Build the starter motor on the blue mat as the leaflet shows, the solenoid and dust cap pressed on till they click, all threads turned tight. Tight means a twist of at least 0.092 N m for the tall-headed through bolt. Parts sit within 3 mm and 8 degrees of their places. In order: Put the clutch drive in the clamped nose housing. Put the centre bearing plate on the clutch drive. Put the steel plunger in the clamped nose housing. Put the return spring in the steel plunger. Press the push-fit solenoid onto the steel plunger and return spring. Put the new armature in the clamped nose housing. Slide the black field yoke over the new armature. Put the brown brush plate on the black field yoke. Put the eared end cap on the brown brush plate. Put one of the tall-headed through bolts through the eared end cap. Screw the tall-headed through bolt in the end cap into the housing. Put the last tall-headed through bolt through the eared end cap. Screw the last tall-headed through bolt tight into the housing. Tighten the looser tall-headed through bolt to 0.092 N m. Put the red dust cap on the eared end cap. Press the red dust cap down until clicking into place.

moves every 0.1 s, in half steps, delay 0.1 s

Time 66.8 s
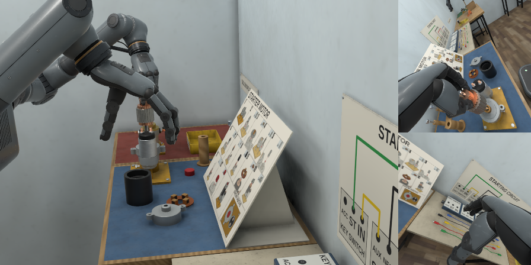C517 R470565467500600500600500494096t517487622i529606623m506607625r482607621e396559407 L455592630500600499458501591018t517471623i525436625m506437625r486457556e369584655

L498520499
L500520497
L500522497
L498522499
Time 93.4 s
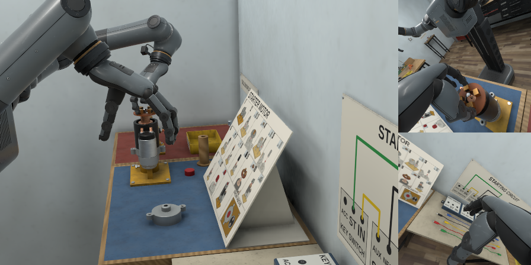C517 R470565467500600500600500494096t517487622i529606623m506607625r482607621e396559407 L456599629497600501551501586032t517487624i526422625m506455563r486457557e387558655

L500528500
L500514500
hold
L502502501
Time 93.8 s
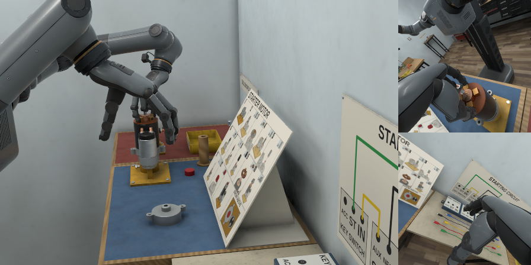C517 R470565467500600500600500494096t517487622i529606624m506607625r482607621e396559407 L456603629497600501551500586031t517486624i526422625m506455563r486457557e387559655

hold
Lt501491499i499510499
Lt500497500i500503500
Lt500501500i500499500
Lt500502500i500499500
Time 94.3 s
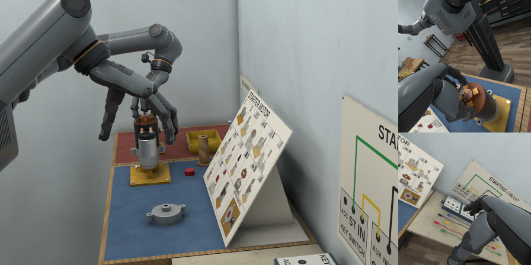C517 R470565467500600500600500494096t517487622i529606624m506607625r482607621e396559407 L456603629497600501551500586032t517487624i527420625m506455563r486457557e387559655

Lt500503500i500499500
Lt500503500i500499500
Lt500507500i500495500m500500502r500501501
Lt500513500i501489500m500501506r500501505
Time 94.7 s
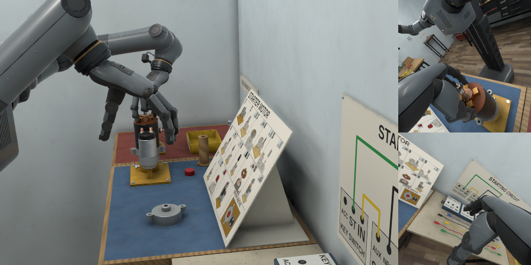C517 R470565467500600500600500494096t517487622i529606624m506607625r482607621e396559407 L456603629497600501551500586039t517492624i527416625m506455564r487458557e387559655

Lt500516500i501486500m500500506r500503507
Lt500510500i501490500m500500506r500502507
Lm500500506r500501505
Lr500500503
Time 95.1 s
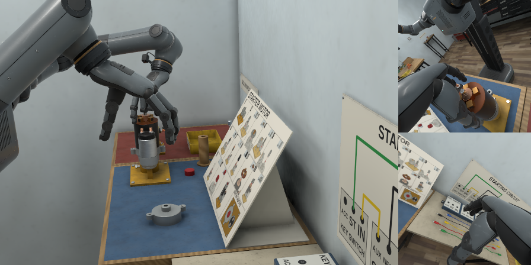C517 R470565467500600500600500494096t517487622i529606624m506607625r482607621e396559407 L456603629497600501551500586057t517504624i528404625m506456572r487460565e387559655

Lm500501504
Lr500500501
L500496500m500500501
L500474500
L501448496500498500500
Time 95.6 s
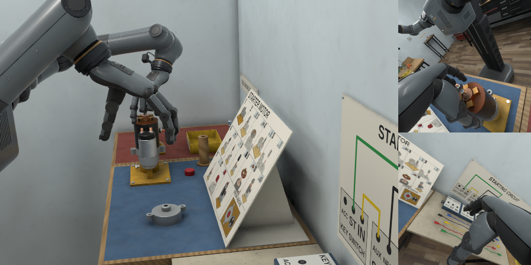C517 R470565467500600500600500494096t517487622i529606624m506607625r482607621e396559407 L456602629497600501551501586057t517504624i528404625m506456575r487460566e387558655

L504438471500494500500
L512448444500488500500
L517486423500482500500
L520528413500480500500
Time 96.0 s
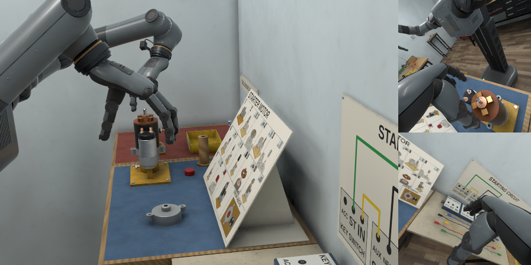C517 R470565467500600500600500494096t517487622i529606624m506607625r482607621e396559407 L458591621498600501545500589057t517504624i528404625m506456575r487460567e390558654

L522548410498478499500
L522554410498478499500
L520556410500478497500e521530498
L520554410500478497500e524530491
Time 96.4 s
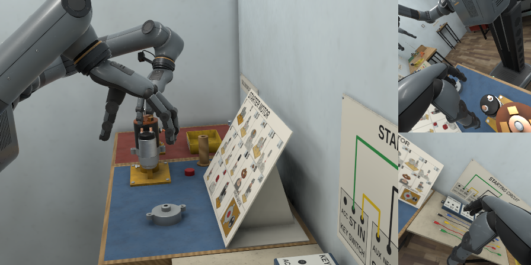C517 R470565467500600500600500494096t517487622i529606624m506607625r482607621e396559407 L463601601497600501530500595057t517504624i528404625m506456575r487460567e395566653

L520554410498478499500e528538489
L520556410498480499500e530542487
L522556410500480497500
L522556410500478497500
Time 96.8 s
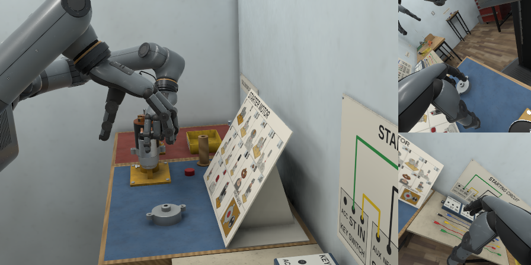C517 R470565467500600500600500494096t517487622i529606624m506607625r482607621e396559407 L467613581498600501514500599057t517504624i528404625m506456575r487460567e402575650

L521556408500478497500
L518556412500478497500
L517554413498480496500
L517550420500482497500
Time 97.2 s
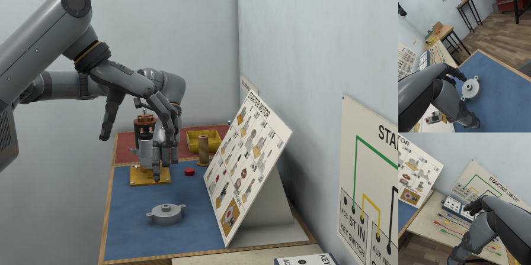C517 R470565467500600500600500494096t517487622i529606623m506607625r482607621e396559407 L472625562499600500498500600057t517504624i528404625m506456575r487460567e411584643

L515540436500484497500
L511528456500488497500
L504516478
hold
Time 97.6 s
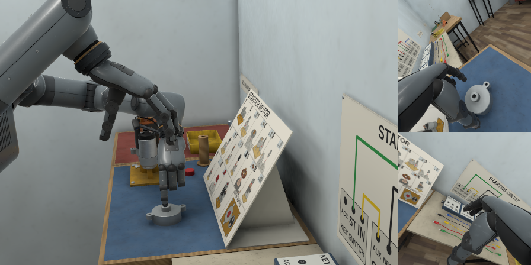C517 R470565467500600500600500494096t517487622i529606624m506607625r482607621e396559407 L475633549500600500488500599057t517504624i528404625m506456575r487460567e415590638

hold
hold
hold
hold
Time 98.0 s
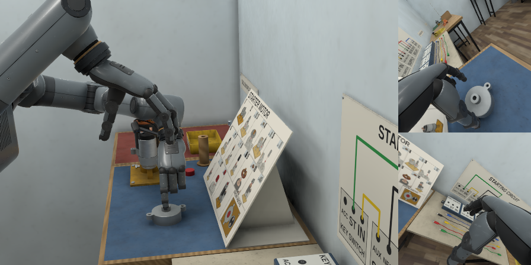C517 R470565467500600500600500494096t517487622i529606623m506607625r482607621e396559407 L475633549500600500488500599057t517504624i528404625m506456575r487460567e415590638

L496514502
L495528504
L496534502
L498534499
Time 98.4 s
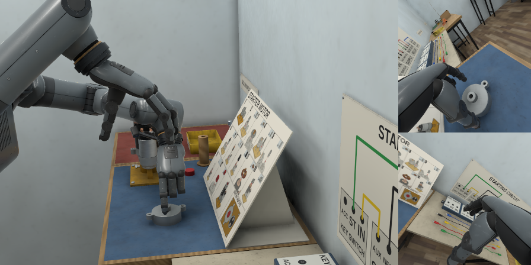C517 R470565467500600500600500494096t517487622i529606623m506607625r482607621e396559407 L474638549500600500488500599057t517504624i528404625m506456575r487460567e414592638

L498532499
L500526500
L500514500
hold
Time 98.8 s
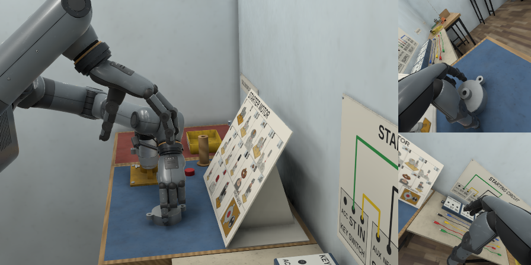C517 R470565467500600500600500494096t517487622i529606624m506607625r482607621e396559407 L474643549500600500488500599057t517504624i528404625m506456575r487460567e413594638

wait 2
Lt500496500i499505500
hold
Lt500496500
Lt500496500i500504500
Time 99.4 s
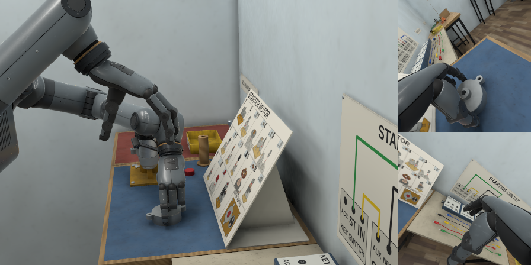C517 R470565467500600500600500494096t517487622i529606623m506607625r482607621e396559407 L474643549500600500488500599051t517500624i528409625m506456575r487460567e413594638

Lt500496500i500504500
Lt500496500i500505500
Lt500496500i500499500
Li500504500
Lt501488500i499513500m500500497r500500498
Lt501479499i498523498r500500497
Lt501476499i498525498m500500497
Lt502475498i498525497m500500497r500500497
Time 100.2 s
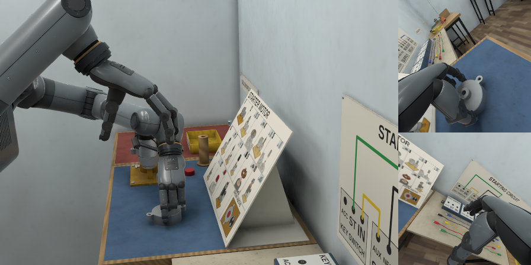C517 R470565467500600500600500494096t517487622i529606623m506607625r482607621e396559407 L474643549500600500488500599044t516495624i527412625m506456572r487460564e413594638

Lt503475498m500500497r500500497
Lm500500497
Lt504475498m500500497r500500497
hold
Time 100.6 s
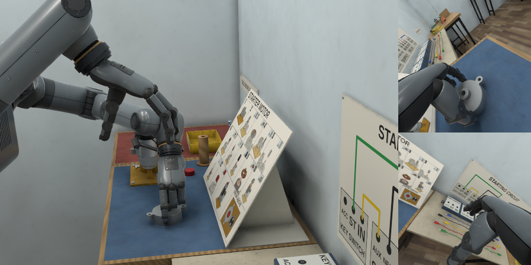C517 R470565467500600500600500494096t517487622i529606623m506607625r482607621e396559407 L474643549500600500488500599044t515495624i527413625m506456568r487460561e413594638

Lt505475498m500500497r500499497
L500498500
Lm500500497r500499498
hold
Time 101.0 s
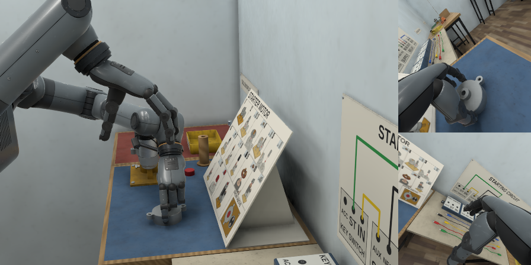C517 R470565467500600500600500494096t517487622i529606623m506607625r482607621e396559407 L474643549500600500488500599044t516495624i527413625m506456565r487459558e413594638

L500498500
Li498525497m500499499r500499499
L500494500
L500472503
L498448509
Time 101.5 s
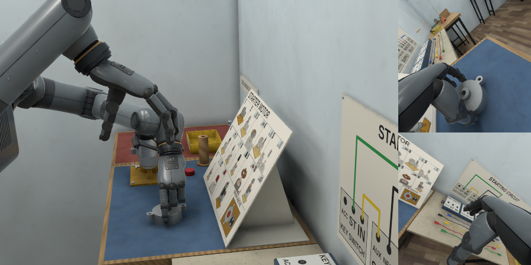C517 R470565467500600500600500494096t517487622i529606623m506607625r482607621e396559407 L474641550500600500488500599045t516495624i527413625m506455563r486458557e413593638

L493428527500502500500
L487422548500506500500
L484426568500510500500e469444539
L483436580499510502500e461442539
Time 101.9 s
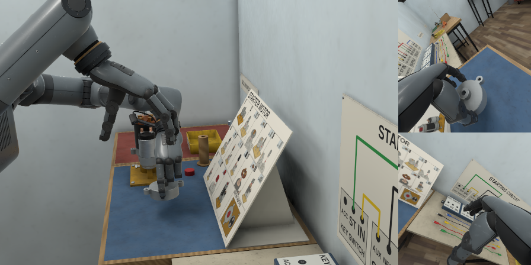C517 R470565467500600500600500494096t517487622i529606623m506607625r482607621e396559407 L472624561501600500493500600045t516495624i527413625m506455563r486458557e409583645

L482440584499510502500
L481442586500512500500
L481442586500512500500
L481442586500510503500
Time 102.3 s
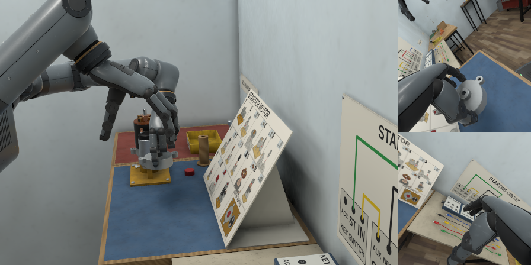C517 R470565467500600500600500494096t517487622i529606624m506607625r482607621e396559407 L468612578501600500500500600045t516495624i527413625m506455563r486458557e399572652

L483442587500510503500
L483442587500512500500e456444512
L480442587500512500500e457440508
L480442587500510503500e460442503
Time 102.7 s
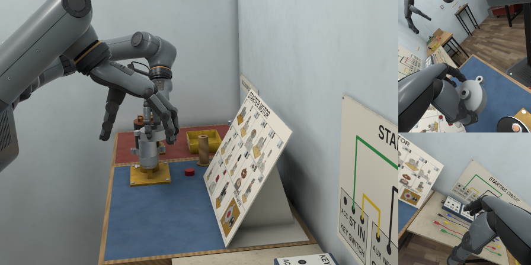C517 R470565467500600500600500494096t517487622i529606624m506607625r482607621e396559407 L464600596501600499508500600045t516495624i527413625m506455563r486458557e389559655

L481442586500510503500
L481442586502510501500e476472499
L480444587500510500500e480500503
L480450587500510500500e488506503
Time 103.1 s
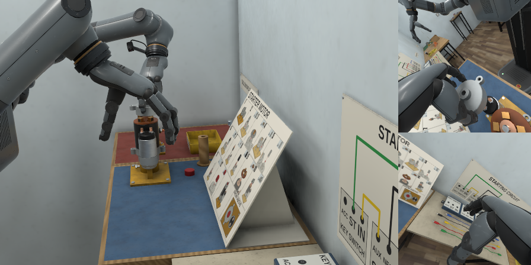C517 R470565467500600500600500494096t517487622i529606624m506607625r482607621e396559407 L460587615501600499516500599045t516495624i527413625m506455563r486458557e383553655

L481472586502510501500e489502502
L482498574500510503500e489506502
L489522544
L497534518502502501500
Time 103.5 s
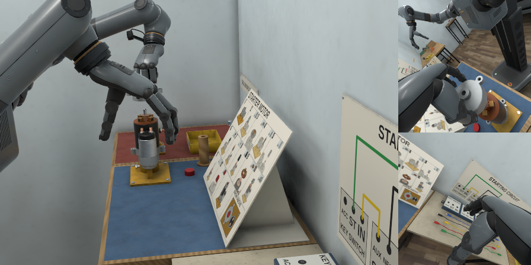C517 R470565467500600500600500494096t517487622i529606623m506607625r482607621e396559407 L457585629500600499522501598045t516495624i527413625m506455563r486458556e381555655

L499524504
hold
hold
hold
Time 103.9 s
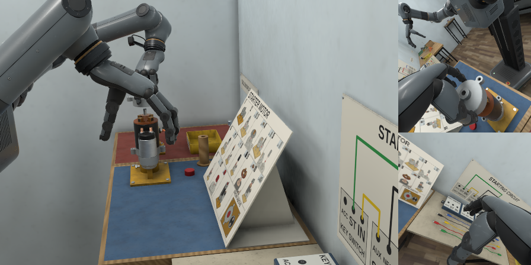C517 R470565467500600500600500494096t517487622i529606624m506607625r482607621e396559407 L457589630500600500522500597045t516495624i527413625m506455563r486458556e380557656

L498508499502500501500
L496516499500500503500t505475498r500499500
L496518499
L498514499
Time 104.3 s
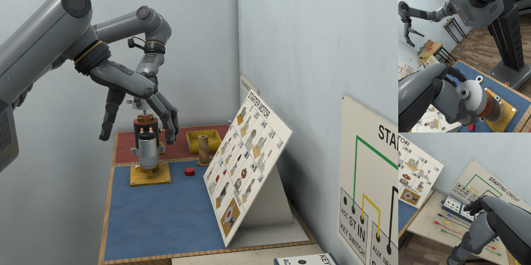C517 R470565467500600500600500494096t517487622i529606624m506607625r482607621e396559407 L456592630499600500522500597045t517495624i527413625m506455563r486457556e380558656

L498516499
L498522499
L500526500e494504501
L500524500
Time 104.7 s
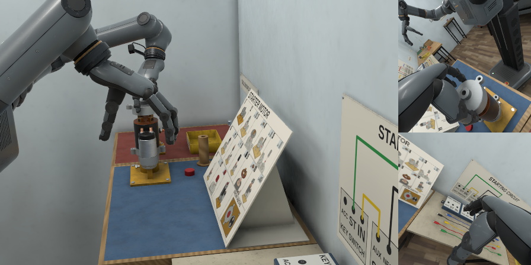C517 R470565467500600500600500494096t517487622i529606623m506607625r482607621e396559407 L456597630499600500522500597045t518495624i527413625m506455563r486457556e380560656

L500524500
L500524500
L499516502
hold
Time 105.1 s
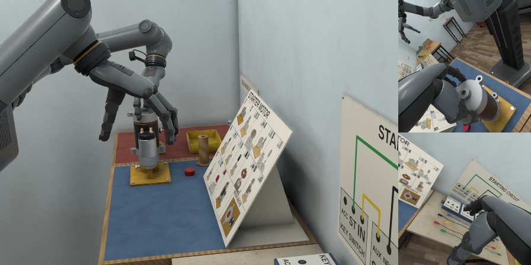C517 R470565467500600500600500494096t517487622i529606623m506607625r482607621e396559407 L456601629499600500522500597045t517495624i527412625m506455563r486457556e379561656

L499500502
L499500502
Lt502481500i498519499
R500500503 Lt500494500i499507500
Lt500501500i500499500
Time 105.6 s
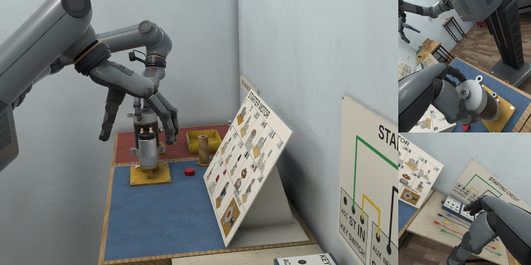C517 R470565467500600500600500494096t517487622i529606623m506607625r482607621e396559407 L456601630499600500522500597045t517495624i527412625m506455563r486457556e379561656

Li500499500
Lt501502500i500499500
R498498499 L500500500t501502500i500499500
Lt500505500i500496500m500500502r500501502
Li501496500m500501505r500501505
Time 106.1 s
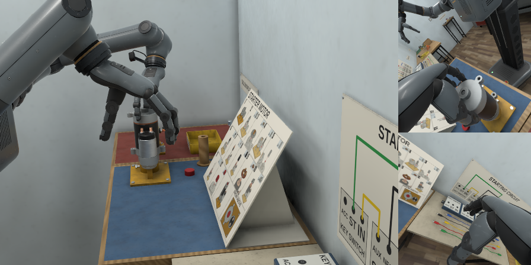C517 R470565467500600500600500494096t517487622i529606624m506607625r482607621e396559407 L456601630499600500522500597050t517498624i528408625m506455564r486457557e379561656

Lm500502507r500501505
Li500499500m500501508r500501505
Lm500500506r500501505
Lm500499504r500501504
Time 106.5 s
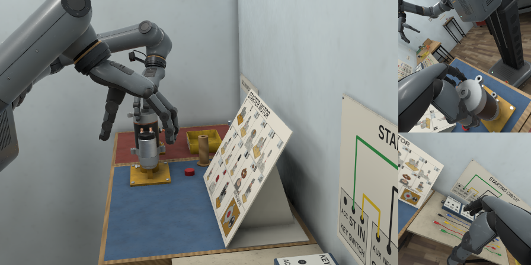C517 R470565467500600500600500494096t517487622i529606624m506607625r482607621e396559407 L456601630499600500522500597054t517502624i528405625m506457572r487458562e379561656

R500500500 Lr500501503
Li500501500m500500501
hold
L500494500
L500490500
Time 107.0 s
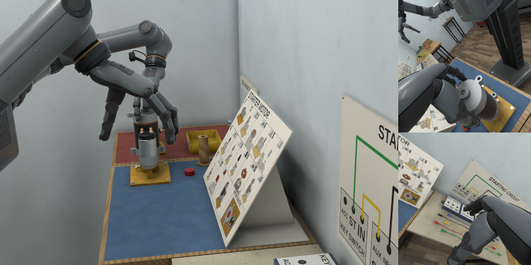C517 R470565467500600500600500494096t517487622i529606623m506607625r482607621e396559407 L456601630499600500522500597054t517502624i528406625m506456575r487460566e379561656

L500492500
hold
hold
hold
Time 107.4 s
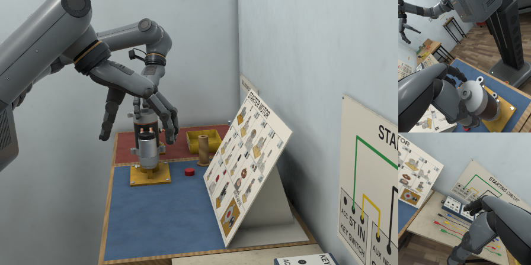C517 R470565467500600500600500494096t517487622i529606623m506607625r482607621e396559407 L456600630499600500522500597054t517502624i528406625m506456575r487460566e379561656

hold
hold
L498502499
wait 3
R500496500 L500496500
R500486500e500486500 L500484500e500480500
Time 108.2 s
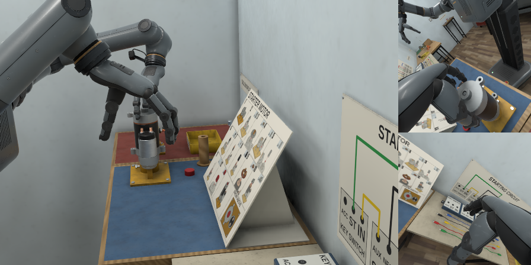C517 R470564467500600500600500494096t517487622i529606623m506607625r482607621e396559407 L456600630499600500522500597054t517502624i528406625m506456575r487460566e379561656

R500470500e500468500 L500468500e500464500
R498456499e500454500 L499456502e500454500
R498448499e502452501 L497448500e500452500
R500444500e503450502 L500444500e500452500
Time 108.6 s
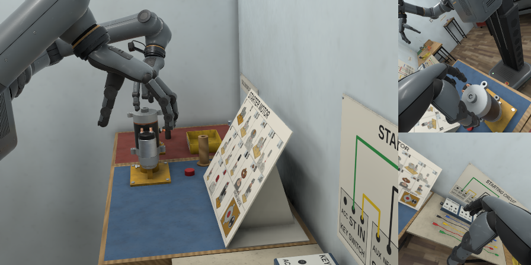C517 R470555467500600500600500494096t517487622i529606623m506607625r482607621e397550408 L456590630499600500522500597054t517502624i528406625m506456575r487460566e379551656

R499448502e503452502 L500448500e500454500
R500456500e500456500 L500456500e500456500
R500458500e500458500 L500458500e500456500
R500460500e498458499 L500460500e500456500
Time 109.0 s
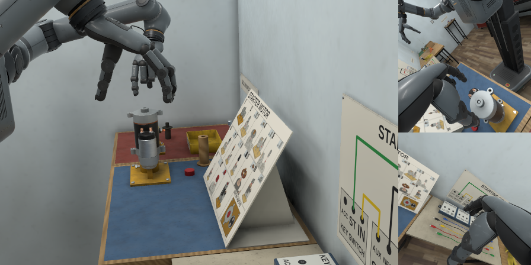C517 R470545467500600500600500494096t517487622i529606624m506607625r482607621e397540408 L456579630499600500522500597054t517502624i528406625m506456575r487460566e379541656

R500468500e494460498 L498468499e499458502
R498484499e494476498 L498484499e497472500
L500496500e500492500
Le500504500
